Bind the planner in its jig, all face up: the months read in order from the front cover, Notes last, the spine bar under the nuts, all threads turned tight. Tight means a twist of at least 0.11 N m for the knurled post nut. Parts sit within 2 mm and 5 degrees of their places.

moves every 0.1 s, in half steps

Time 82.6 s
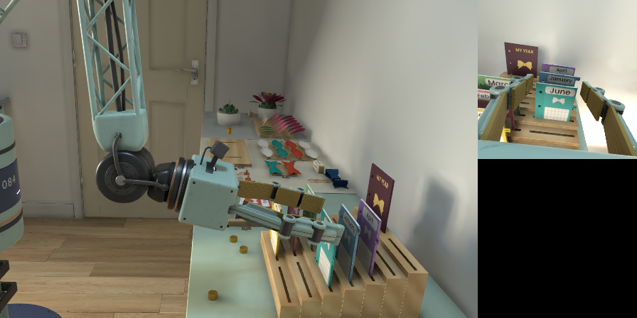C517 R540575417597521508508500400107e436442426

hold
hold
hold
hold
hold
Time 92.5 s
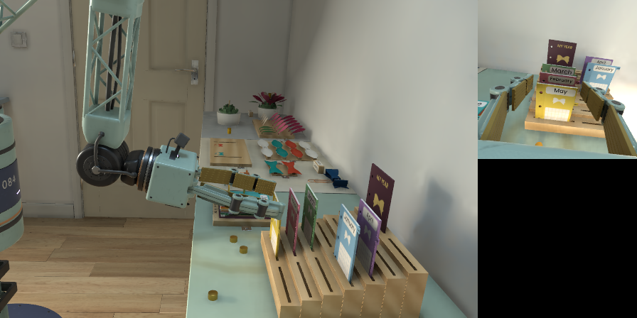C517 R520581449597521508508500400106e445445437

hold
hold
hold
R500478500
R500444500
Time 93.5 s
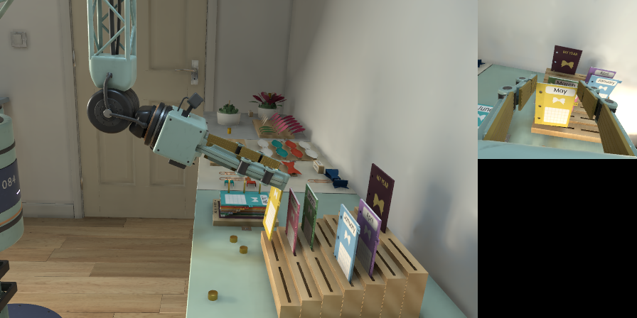C517 R521568455592538507510494401090e434418454

R505502548484500541500
R505502548486500540500
R505502548488500540500
R507504549488502542500
R505506552488502542500
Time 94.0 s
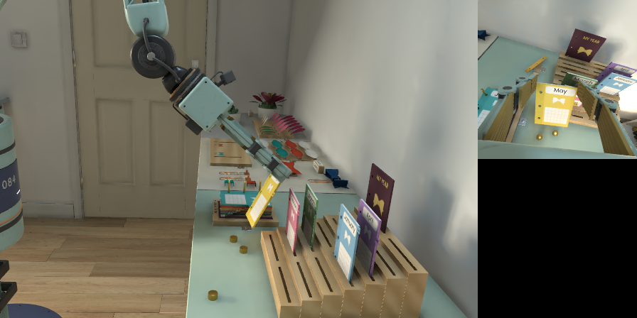C517 R523569467574567502514487402090e425400477

R503506552490504542500
R503508550492504540500
R505510550492504540500
R505512548493506537500
R505514548497506537500
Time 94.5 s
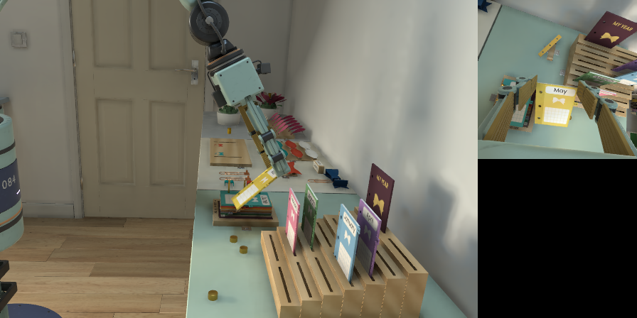C517 R524571481546589494516485402090e424396495

R505514546499506538500
R505518550499506538500
R505518548501508538500
R504520544501508538500
R502520544505508538500
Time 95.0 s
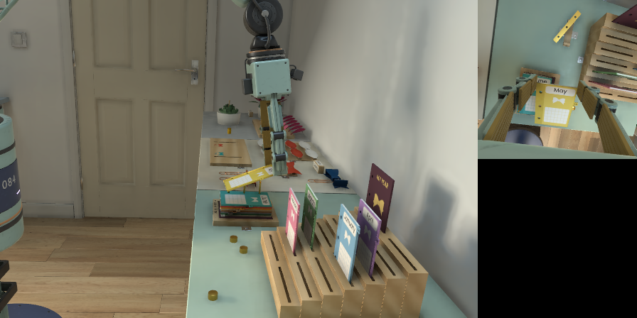C517 R525575493512599492513490401090e435405505

R504520544505508536500
R504520542507508535500
R503530538507506533500
R502548526506506525500
R500556516504504516500
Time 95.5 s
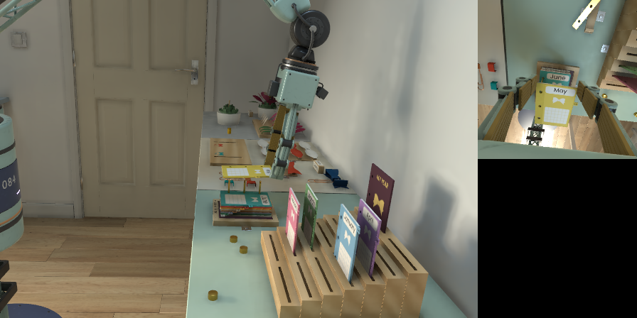C517 R526582504482598497509498400090e451423508

R501548504
R500530500502500500500
R498514498
hold
hold
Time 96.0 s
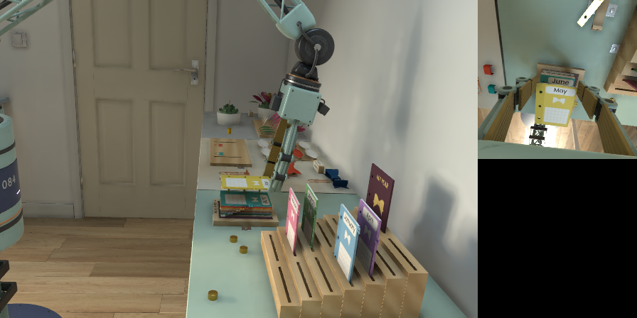C517 R526589505479598498508500400090e455428508

hold
R502508500
R502518500
R500532500
R500542500
